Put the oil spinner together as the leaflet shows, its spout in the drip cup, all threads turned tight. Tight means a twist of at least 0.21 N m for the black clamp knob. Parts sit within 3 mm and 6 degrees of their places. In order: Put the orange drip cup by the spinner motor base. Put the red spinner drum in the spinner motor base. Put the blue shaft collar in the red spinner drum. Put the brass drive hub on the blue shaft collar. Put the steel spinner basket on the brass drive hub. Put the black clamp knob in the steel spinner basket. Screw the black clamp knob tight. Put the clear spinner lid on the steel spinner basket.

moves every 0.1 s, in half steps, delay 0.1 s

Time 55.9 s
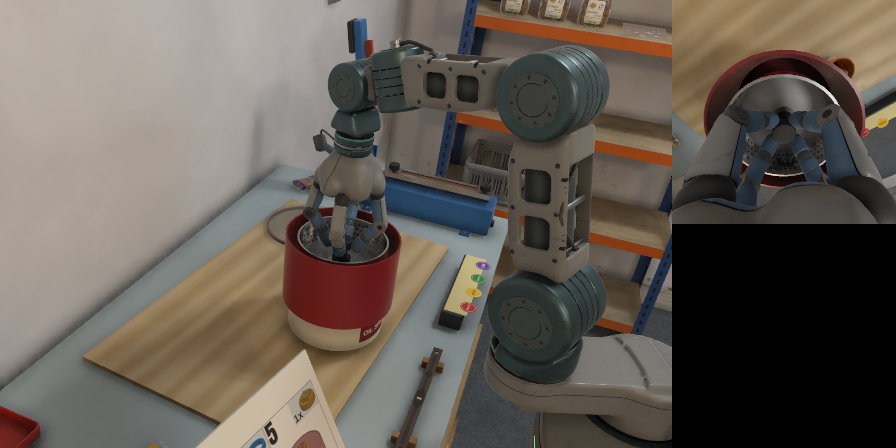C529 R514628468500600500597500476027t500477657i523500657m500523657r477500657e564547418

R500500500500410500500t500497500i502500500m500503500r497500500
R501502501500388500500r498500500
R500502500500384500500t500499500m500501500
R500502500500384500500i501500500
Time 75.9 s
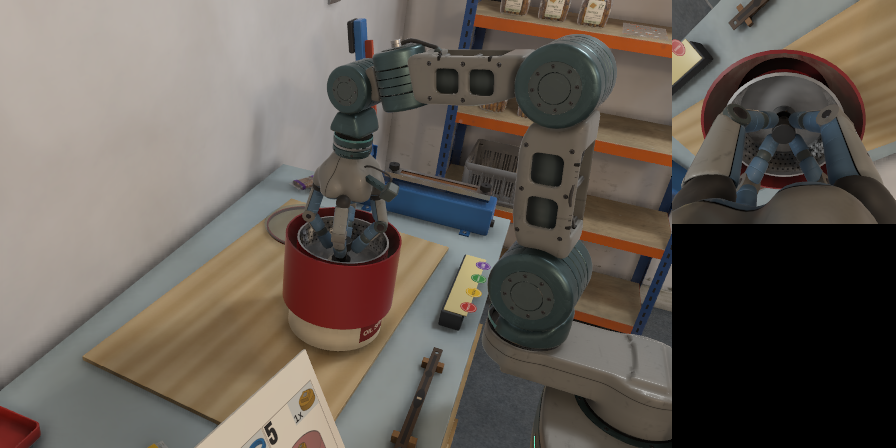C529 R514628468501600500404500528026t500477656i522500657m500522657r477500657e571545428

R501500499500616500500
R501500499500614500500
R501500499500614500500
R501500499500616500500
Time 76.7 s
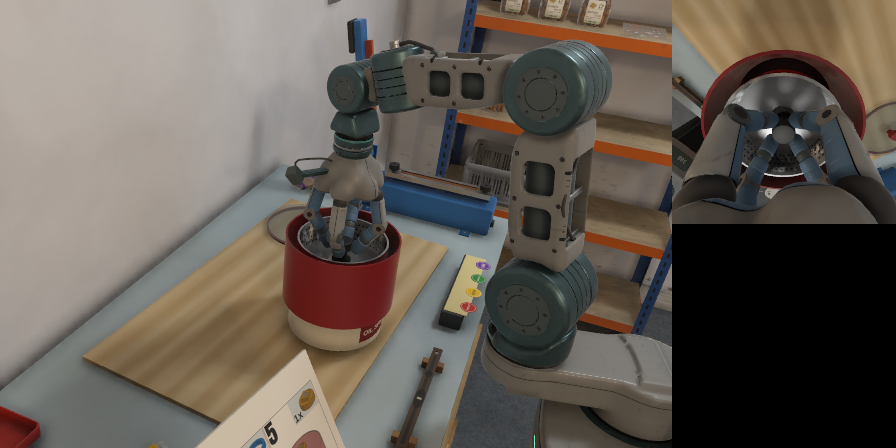C529 R514629468500600500538500592026t500477656i522500657m500522657r477500657e567546422

R501500499499614501500
R501500499500616500500
R500500497500616500500
R499500499500616500500
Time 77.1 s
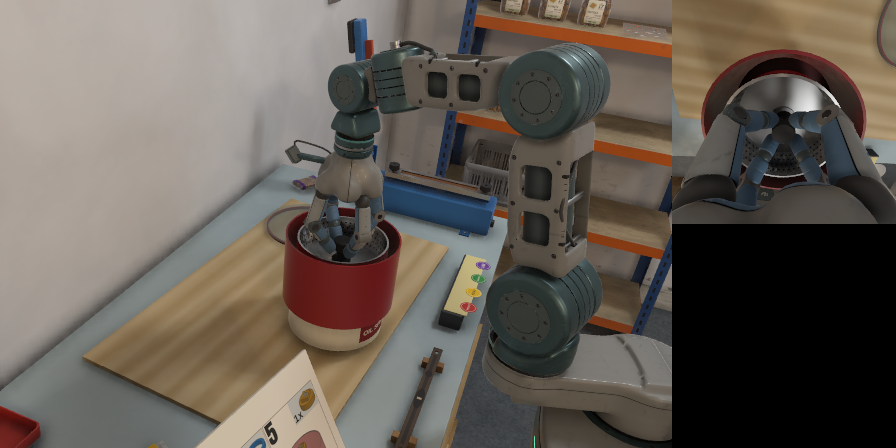C529 R514629468500600500594500534026t500477656i523500657m500522657r477500657e565546420

R499500499501614501500t500507498i488499495r512499495
R500500500501606501500i488499495r512499495
R500500500500568500500i488499495r512499495
R500500500500528500500i488499494r512499494
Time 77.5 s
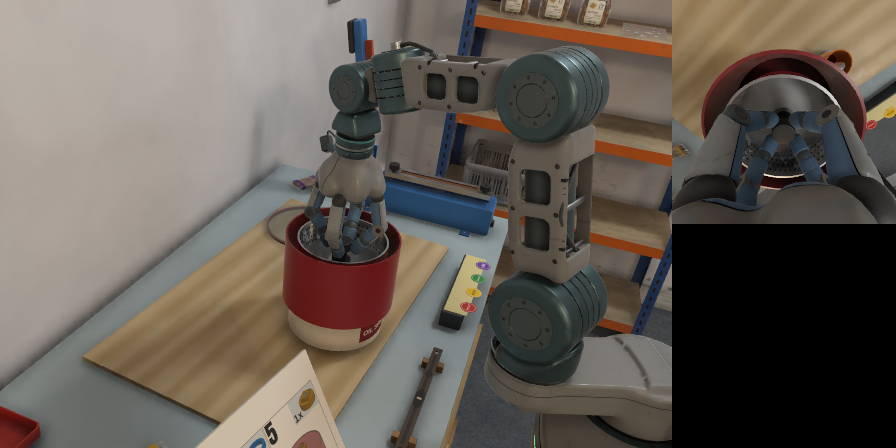C529 R514629468500600500591500458026t500477657i522500657m500522657r477500657e564547418

Ri488499495r512499495
Ri488499495r512498495
Ri488498495r512498495
Ri488498494r512498494
Ri488498494m501490496r512498494
R500498500i488498494m501490496r512498494
Ri488498495m501490496r512498495
Ri488498495m501490496r512498495
Rt500507497i488498495m501490496r512498495
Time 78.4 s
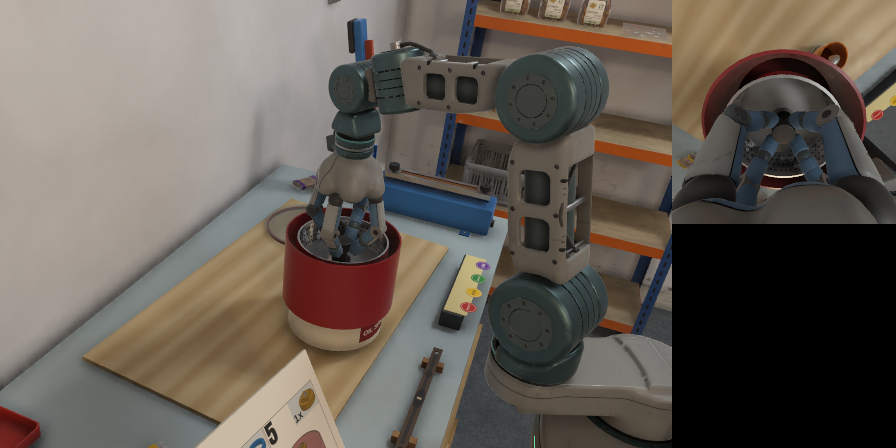C529 R514628468500600500589500453026t500477657i523500657m500522657r477500657e564547418

Ri488498495m501490496r512498495
Ri488498494m501490495r512498494
R500498500500498500500t500503499i494499498m500495498r506499498
R500498500500496500500t500500501i500500499m500500499r500500499
R500496500500472500500t500498500i502500500m500502500r498500500
R500498500500430500500t500497500i503500500m500503500r497500500
R501502499500398500500
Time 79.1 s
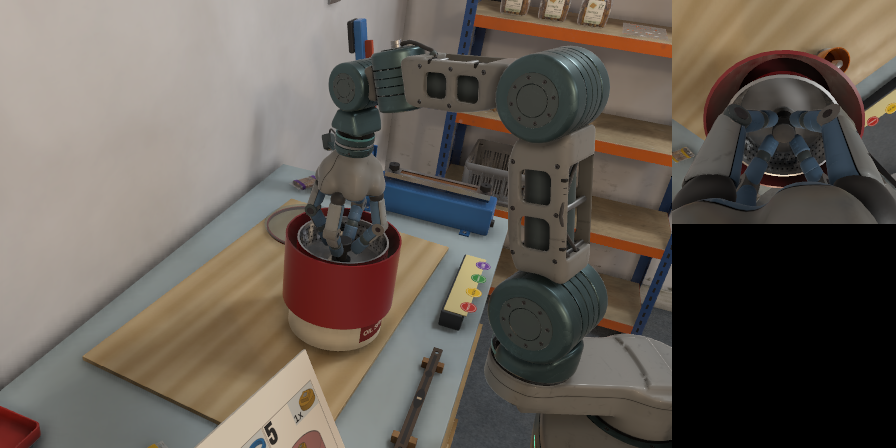C529 R514628468500600500594500467030t500475658i524500657m500524657r475500657e564547418

R501504499500386500500t500499500
R500502500500384500500i502500500m500501500r499500500
R500502500500384500500t500499500m500501500r499500500
R500502500500384500500m500501500
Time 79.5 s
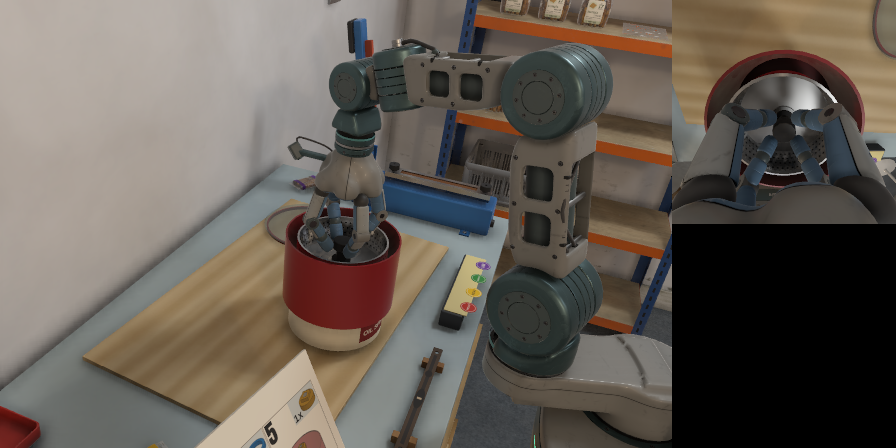C529 R514628468500600500589500546034t500473658i527500658m500526657r473500658e565546420

R500502500500384500500m500501500
R500502500501384499500
R500504500501384499500
R500502500500384500500
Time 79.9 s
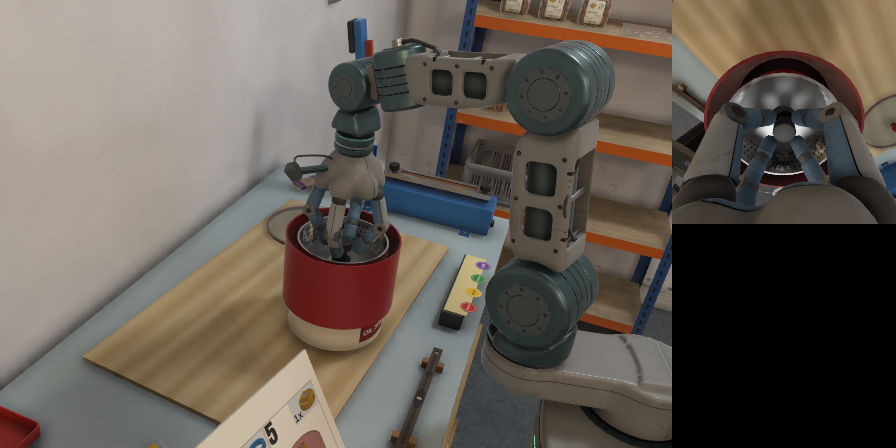C529 R514628468500600500525500597036t500472658i527500658m500527657r473500658e567546422

R500502500499386499500e505498509
R501502501499386499500
R500502500500384500500
R500502500500384500500
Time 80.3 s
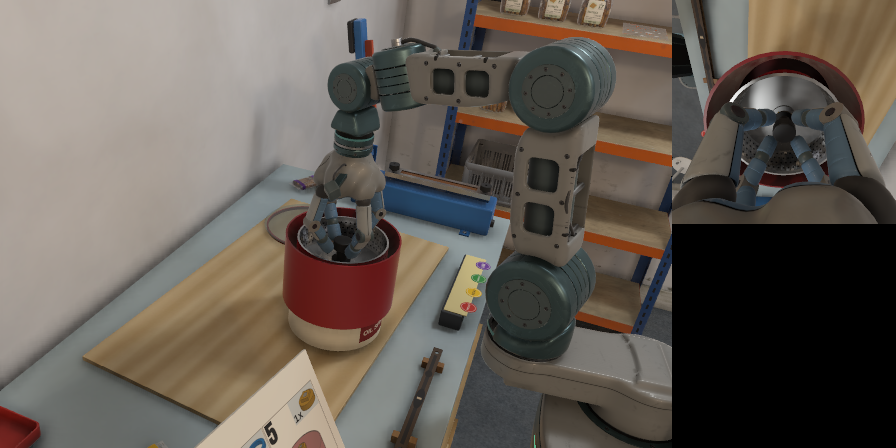C529 R514628468500600500445500583036t500472658i527500658m500527657r473500658e568545424

R500502500500384500500
R500502500500386500500
R501502501500386500500
R501502499500384500500
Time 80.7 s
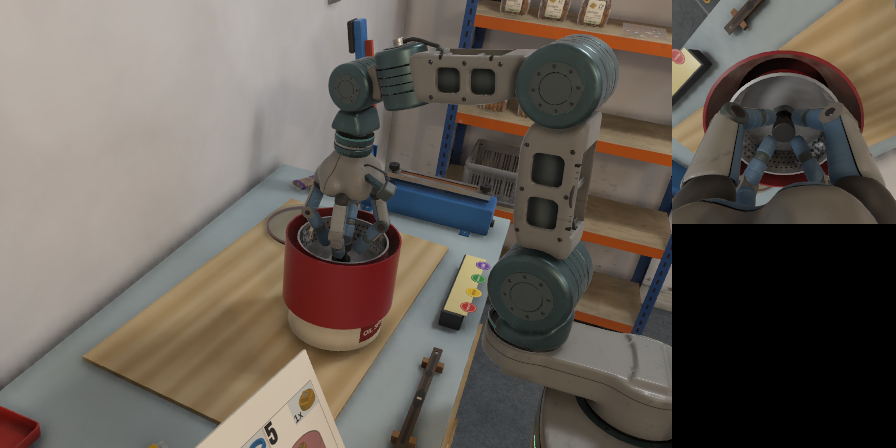C529 R514628468500600500401500515036t500472658i527500658m500527657r473500658e571545427

R500502500500384500500
R500502500500384500500
R500502500501386499500
R500502500501386499500
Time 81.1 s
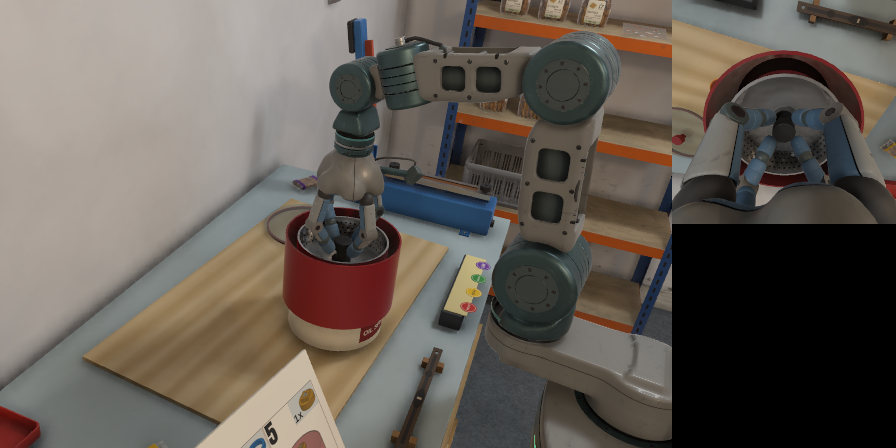C529 R514628468500600500423500436036t500472658i527500658m500527657r473500658e574545431

R500502500500384500500
R500502500500384500500
R500502500500384500500
R500502500500386500500
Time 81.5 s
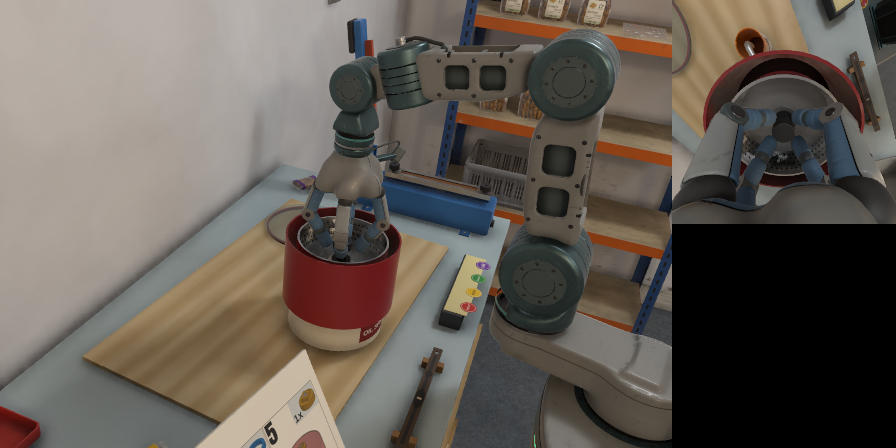C529 R514628468500600500496500400036t500472658i527500658m500527657r473500658e576545435

R500502500500386500500
R500502500500410500500
R500502500500454500500
hold
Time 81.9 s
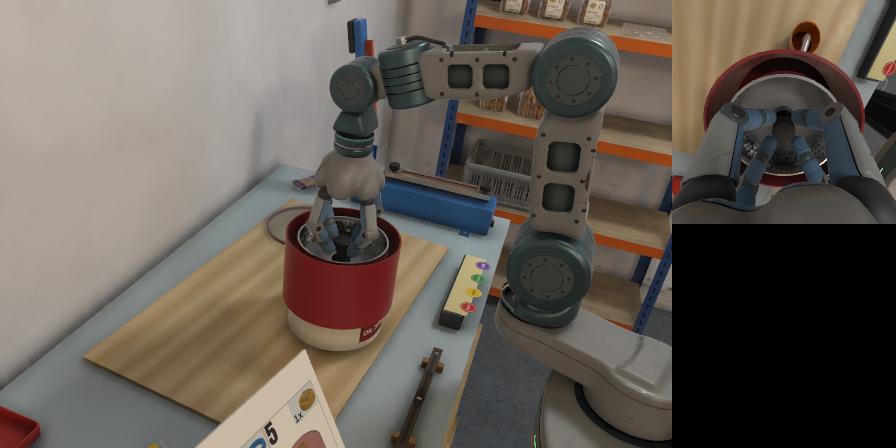C529 R514628468500600500562500421036t500472658i527500658m500527657r473500658e578545439

hold
hold
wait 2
R501504499
hold
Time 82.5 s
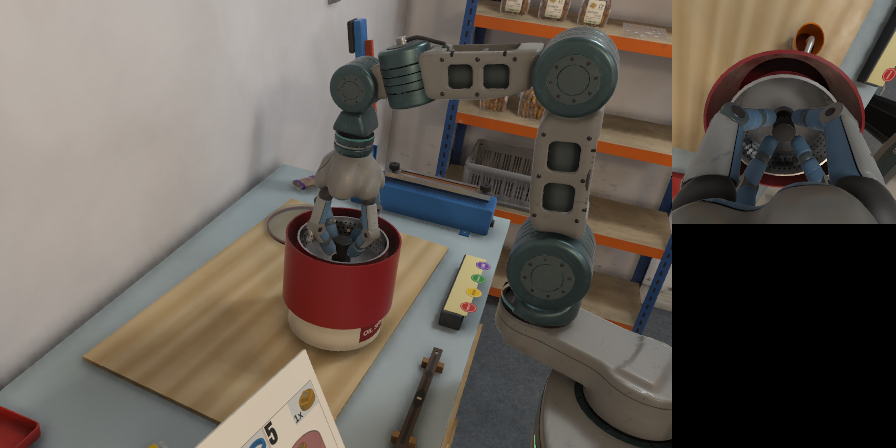C529 R514628468500600500563500422036t500472658i527500658m500527657r473500658e578545439

hold
hold
R500504500500510500500t500505500i495500500m500495500r505500500
R500506500500526500500
R500504500500562500500t500505500i495500500r505500500e492500483
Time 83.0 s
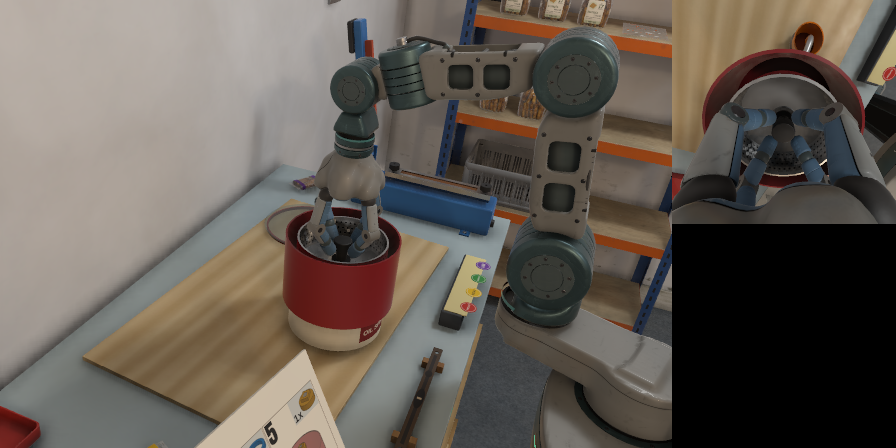C529 R514628468500600500561500421034t500474658i527500658m500526657r474500658e578545439

R500504500500596500500t500500499i498500500m500495500r501500500
R500502500500612500500t500504498i495500498m500495498r507500497
R500502500500616500500t500511495i486500493m500487493r516500492
R500502500500616500500t500517492i477500488m500479488r524500487
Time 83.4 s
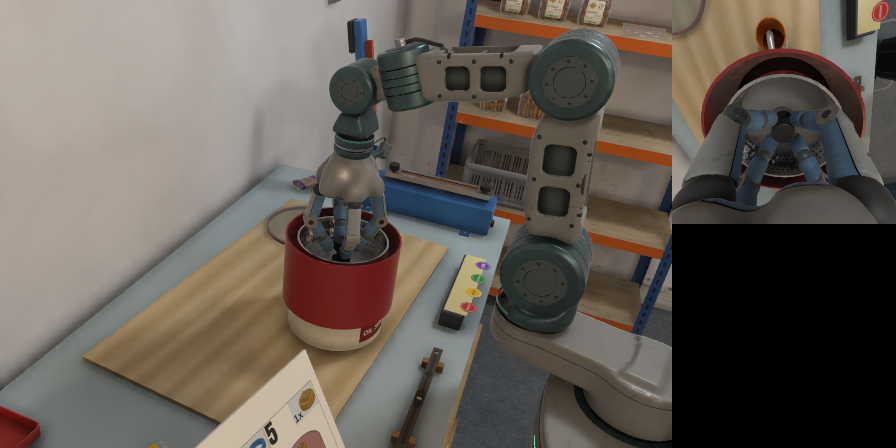C529 R514628468500600500506500400028t500475658i524500658m500522658r476500658e576545436

R500502500500616500500i476500487m500477487r525500487
R500502500500616500500i477500488r524500487
R500500500500616500500m500478488
R501500499500614500500
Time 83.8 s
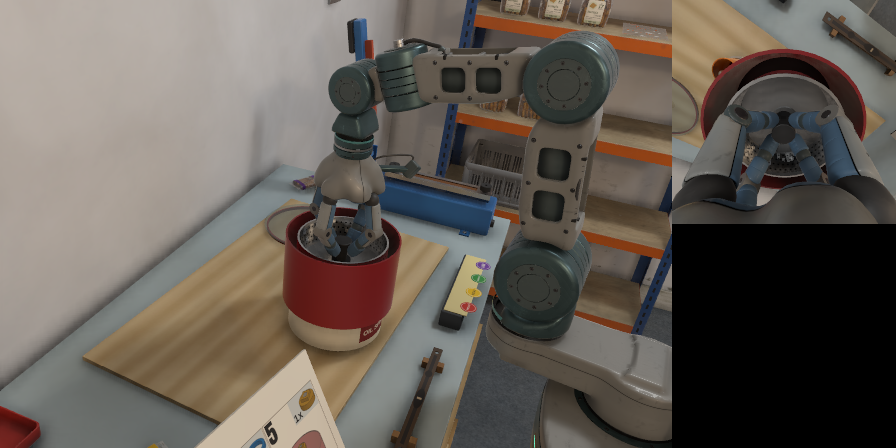C529 R514629468500600500429500429025t500477657i522500657m500521657r478500657e574545432

R501500499500614500500
R501500499500616500500
R501500499500616500500
R501500499500616500500
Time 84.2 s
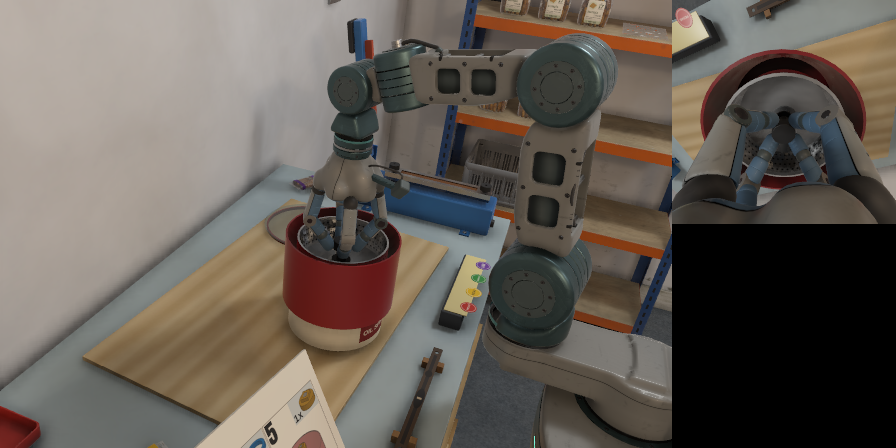C529 R514629468500600500400500505025t500478657i522500657m500522657r478500657e571545428

R501500499500616500500
R501500499500616500500
R501500499499616501500
R501500499499616501500
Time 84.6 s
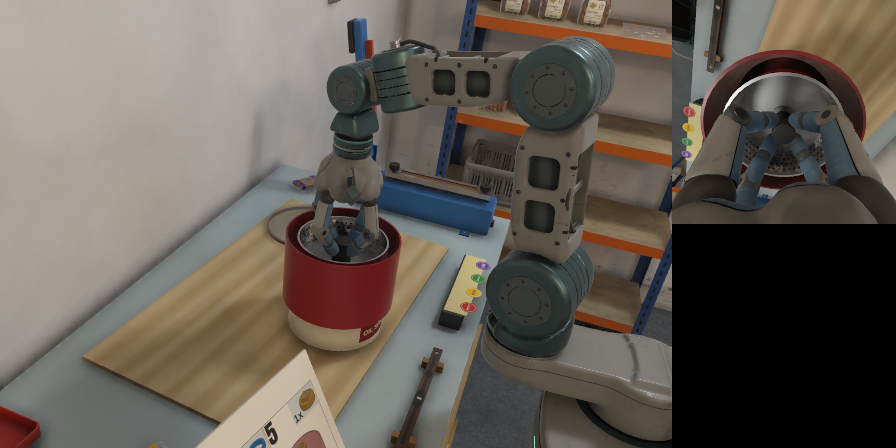C529 R514629468501600500437500578025t500478657i522500657m500522657r478500657e569546425

R501500499500616500500
R501500499500616500500
R501500499500610500500
R500502500500472500500
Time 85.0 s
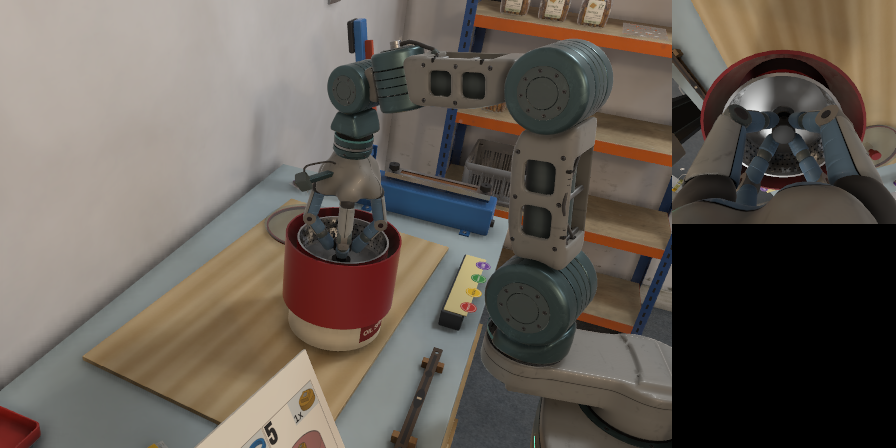C529 R514629468500600500515500599025t500477657i522500657m500522657r478500657e567546423

hold
hold
hold
hold
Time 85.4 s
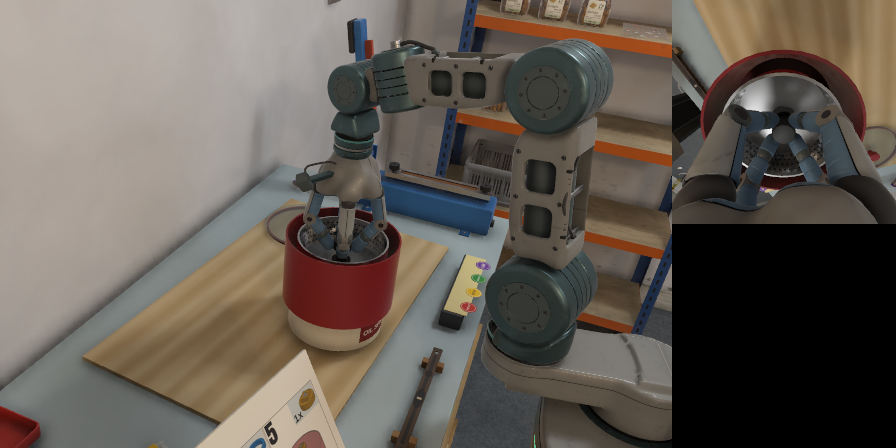C529 R514629468500600500503500600025t500478657i522500657m500522657r478500657e567546423

R500500500t500510496i485500493m500485493r516500493
Rt500502499i496500498m500496498r504500498
Rt500498500i502500500m500502500r498500500
R500500500t500497500i503500500m500503500r496500500
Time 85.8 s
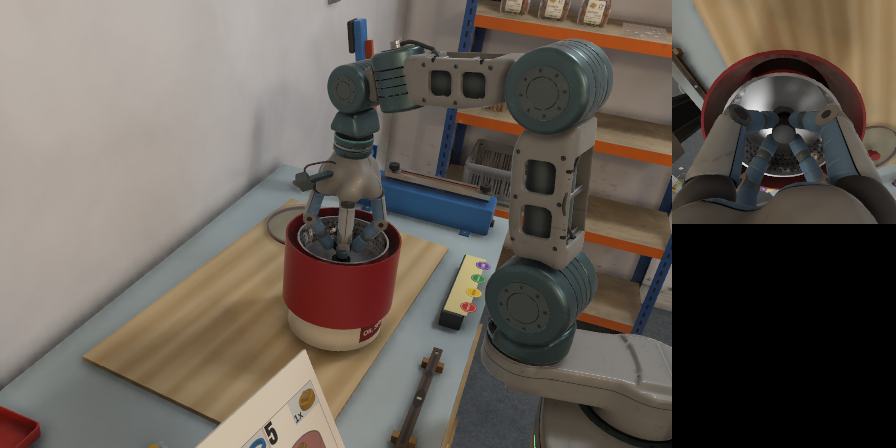C529 R514629468500600500503500600027t500477657i523500657m500523657r477500657e567546423

Rt500496500i504500500m500504500r496500500
hold
Ri503500500m500503500r497500500
R500486500t500494500i507500500m500507500r494500500
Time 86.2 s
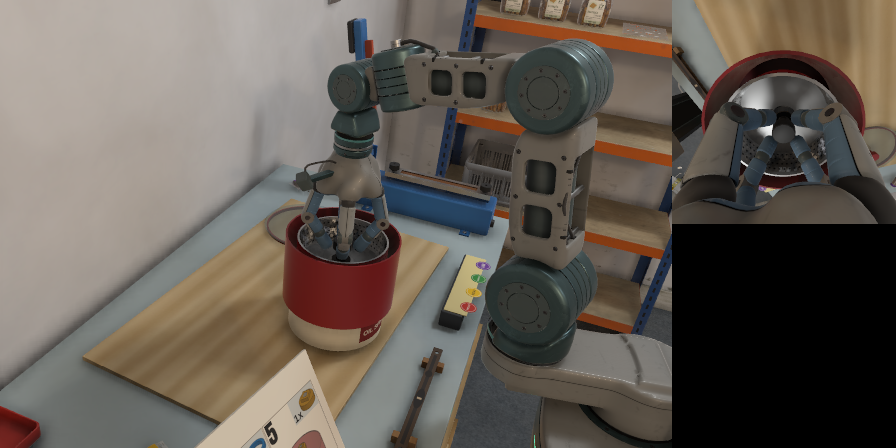C529 R514628468500600500502500600035t500473657i527500657m500527657r473500657e567546423

R500460503501500501500
R498432513506500503500r496500500
R494414529507502505500r498500500
R490422555508504506500
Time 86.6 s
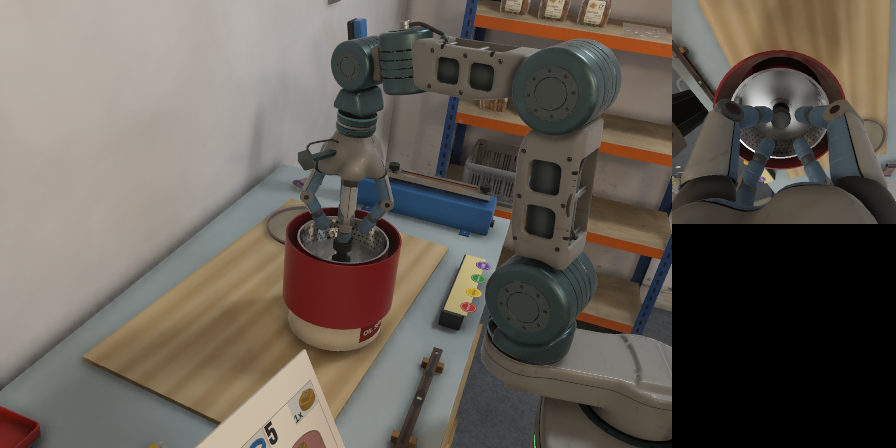C529 R513618470498600502503498600047t500467657i533500657m500533657r467500657e569545422

R487452584510506508500
R484490601512506508500
R481522607512506508500
R481544604514506509500
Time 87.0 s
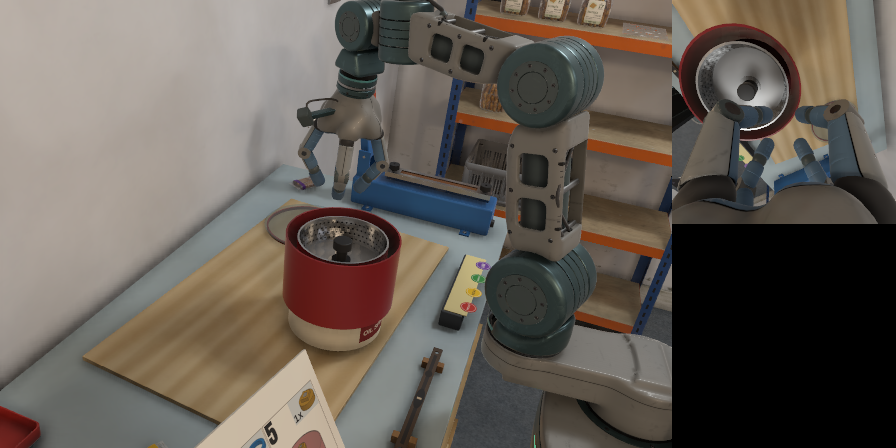C529 R510610487494599509507491599047t500467657i533500657m500533657r467500658e567546429

R484556601512506510500
R485564597512506511500
R486568594512506510500
R483572591512506510500
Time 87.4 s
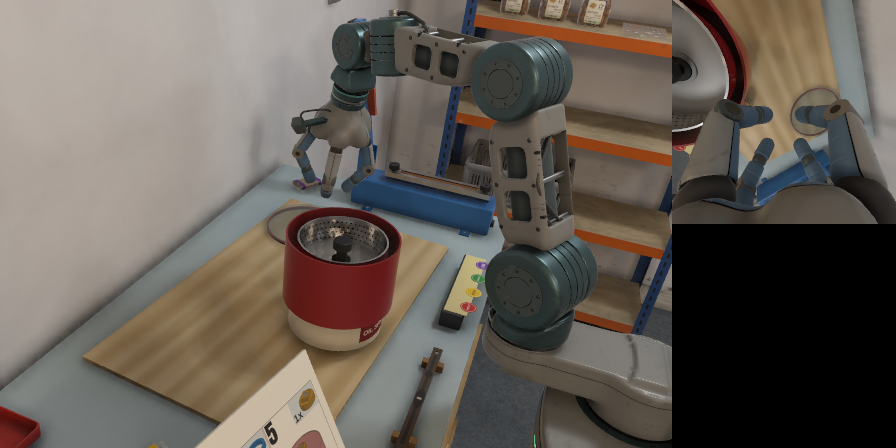C529 R507621508488598518512484598047t500467657i533500657m500533657r467500658e562549441

R484574590514506512500
R484574590514506512500
R484574590512506510500
R484574590512504511500
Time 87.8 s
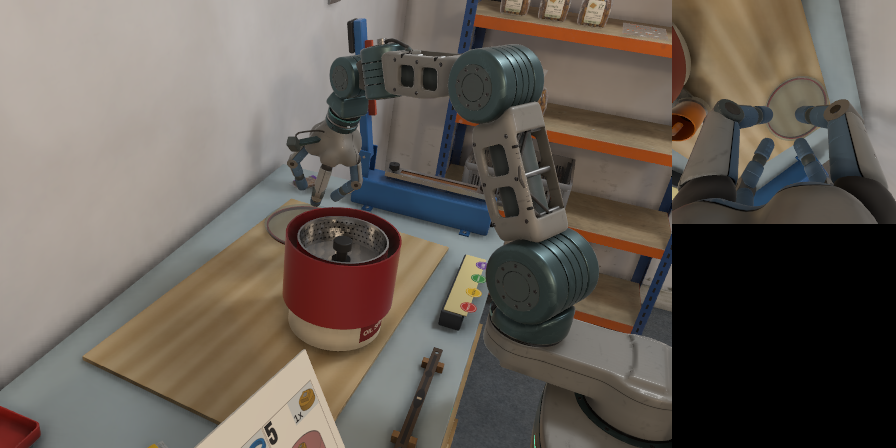C529 R503635527482595526518477596047t500467657i533500657m500533657r467500658e558555453

R484574590512504511500
R486566580510504508500
R488554565507502505500
R494536541
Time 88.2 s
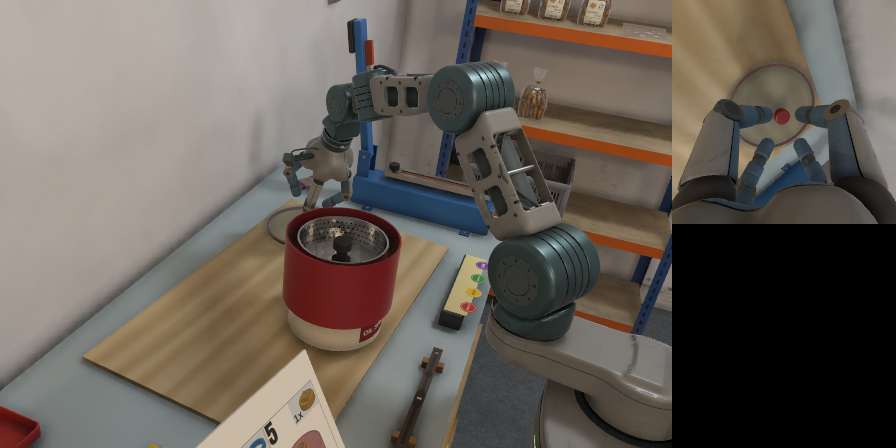C529 R500649545478592533522472593047t500467657i533500657m500533657r467500658e554564466

R496518517
hold
hold
R500502500
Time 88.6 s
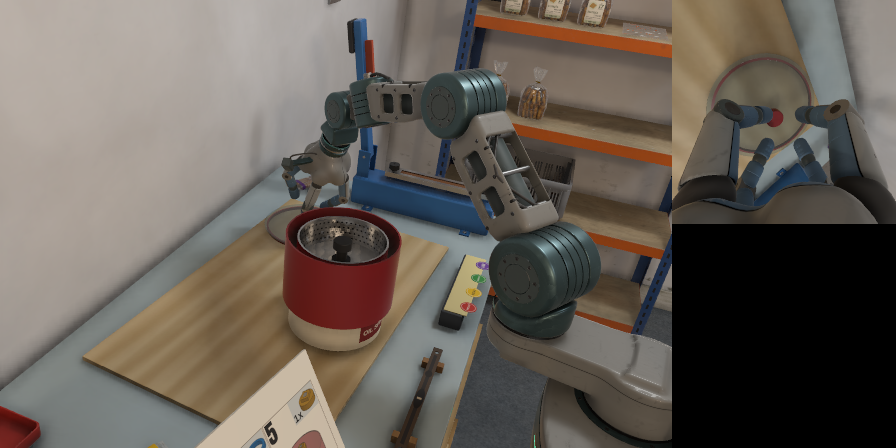C529 R499652548478591534522471593047t500467657i533500657m500533657r467500658e552568471

R500504500t500504500i495500500m500496500r505500500
R500518500
R500534500499500501500t500504500i495500500m500496500r505500500
R500542500t500504500i495500500m500496500r505500500
R500540500t500504500i495500500m500496500r505500500
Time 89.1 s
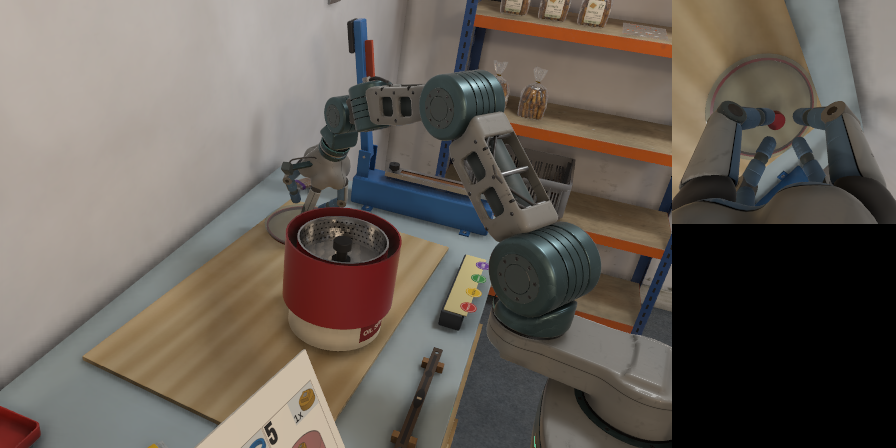C529 R499655548477591534522471593040t500471657i529500657m500530657r471500657e552569471

R500532497t500504500i495500500m500496500r505500500
R500522500t500504500i495500500m500496500r505500500
R500512500t500504500i495500500m500496500r501500500
Rt500504500i501500500m500496500r499500500
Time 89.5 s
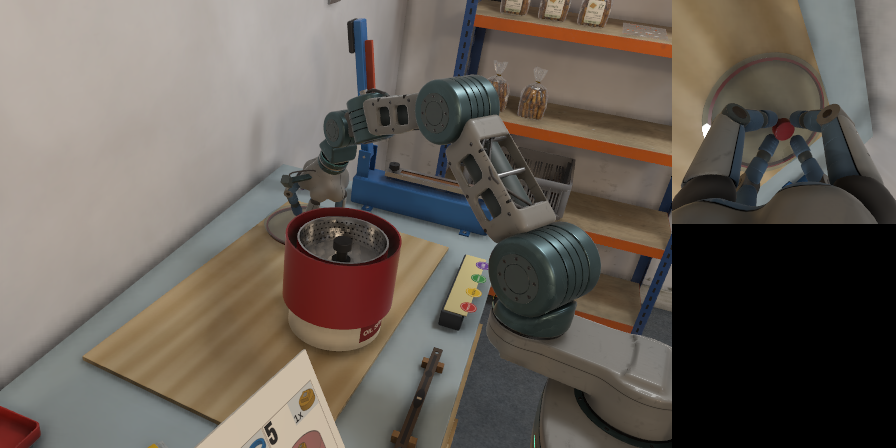C529 R499661548477591533522471593030t500476657i524500657m500525657r476500658e551571473

Rt500499500i500500499m500499500
Rt500504498i490500496m500492497r511500496
Rt500510495i481500491m500484492r520500491
Rt500514493i476500488m500478488r524500488
hold
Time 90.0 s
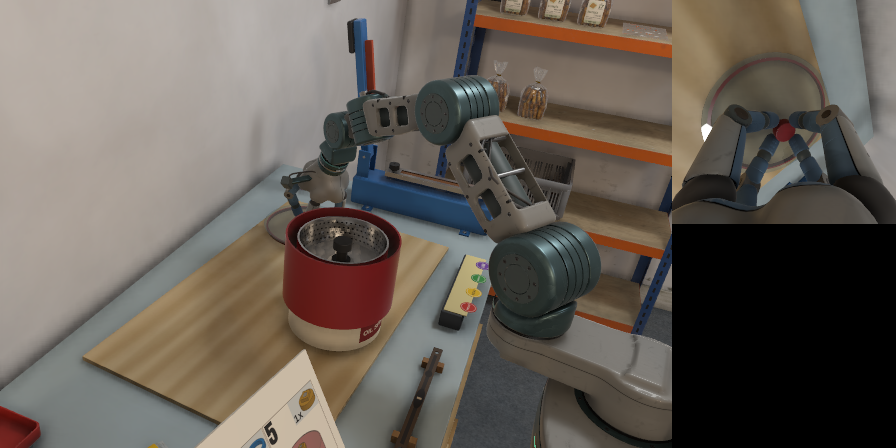C529 R499662548477591533522471593025t500479656i522500657m500522657r478500657e551571473

hold
R500482500
R500456497
R502424493
R504404486
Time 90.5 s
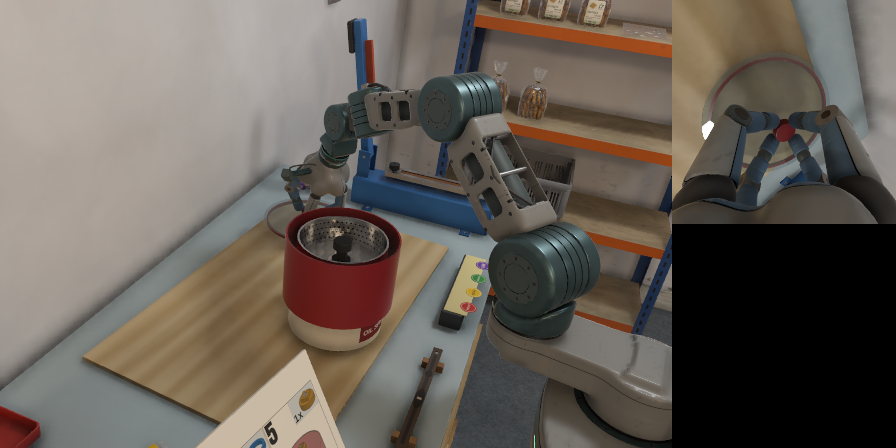C529 R499656548477591533522471593024t500479656i522500657m500522657r478500657e552570472

R504396475
R506396465
R509402451
R513410437
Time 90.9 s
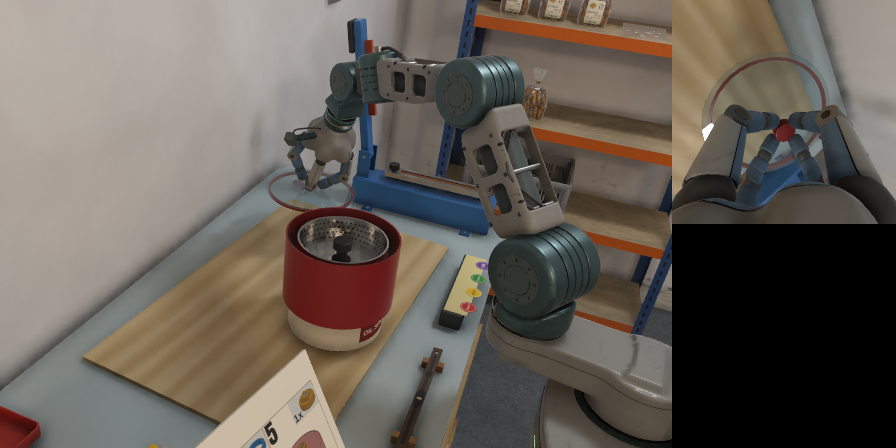C529 R500634542477591534522471593024t500479656i522500657m500522657r478500657e556561464

R514420423
R516430413
R517442406
R519452399
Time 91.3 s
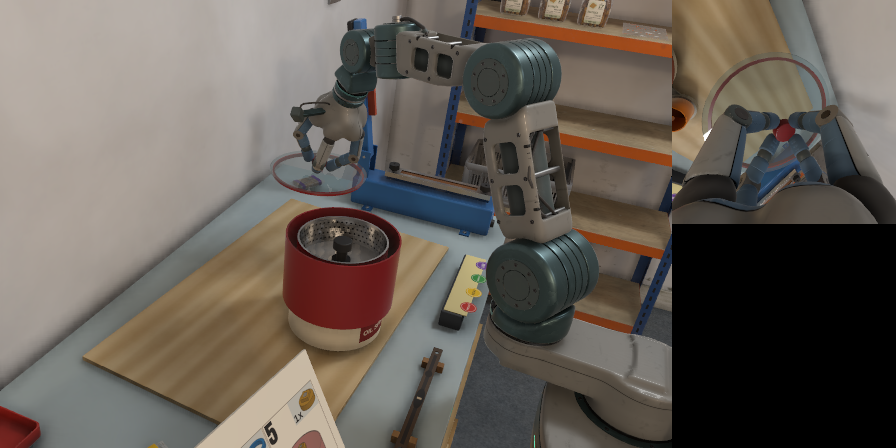C529 R503618526476591534522471593024t500479656i522500657m500522657r478500657e561552449

R521462395
R521470392
R521480389
R521486389e537492407
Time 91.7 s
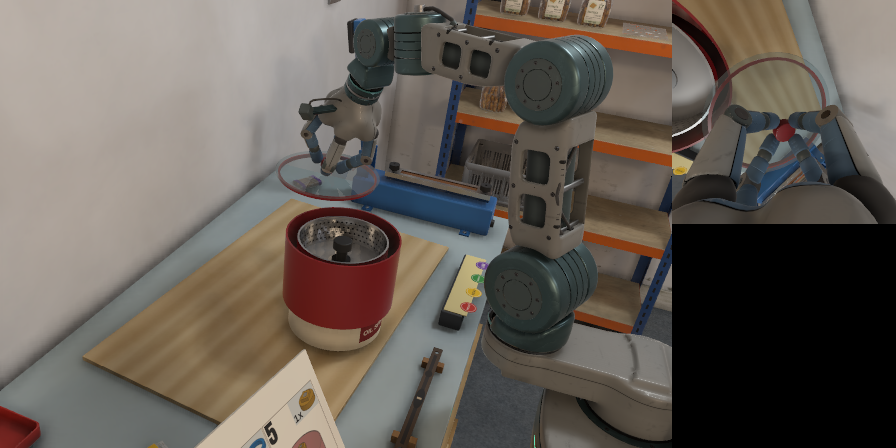C529 R507610504476591534522471593024t500479656i522500657m500522657r478500657e569546430

R521492389
R521496386
R521502389
R521512395
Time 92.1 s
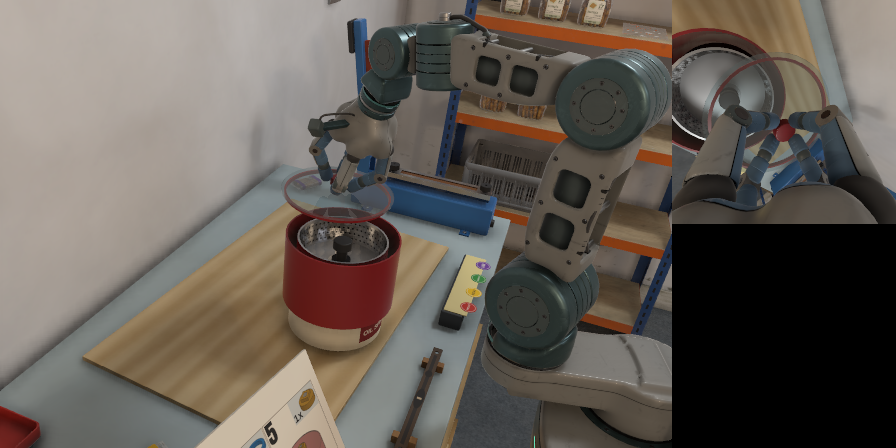C529 R512608481476591534522471593024t500479656i522500657m500522657r478500657e578545412

R515528424
R509540457
R504530483
hold
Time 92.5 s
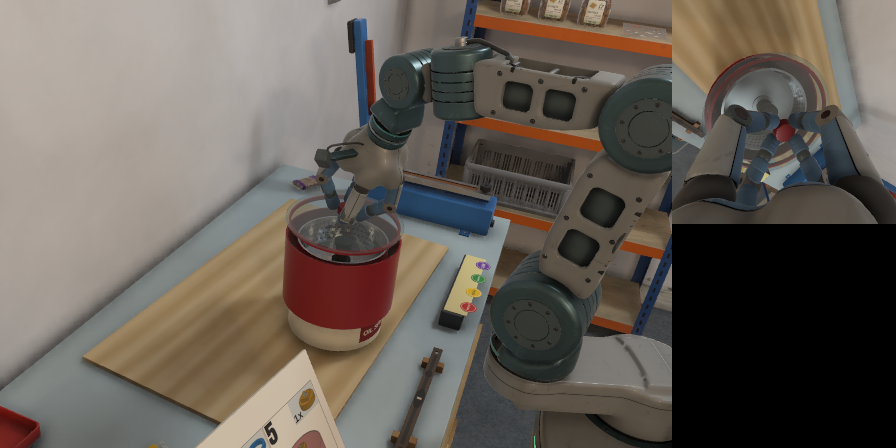C529 R514613467477591534522471593024t500479656i522500657m500522657r478500657e586546401

hold
R500502500
hold
R500504500
R500508500
